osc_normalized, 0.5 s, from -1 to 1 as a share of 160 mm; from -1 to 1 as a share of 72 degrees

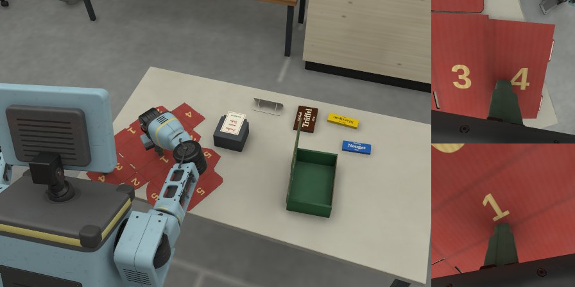R 598 -46 15, 1 0 -100, -65 76 0, 0. L 463 149 15, 0 1 -100, -72 69 0, 0. Base. Camera -384 -627 1445, 59 20 -78, 23 -97 -7

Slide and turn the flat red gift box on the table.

[-0.003, 0.006, 0.176, -0.003, 0.003, -0.003, 0.17, 0.000, 0.001, 0.176, 0.005, 0.003, 0.002, 0.22, 0.000, 0.000, 0.000]
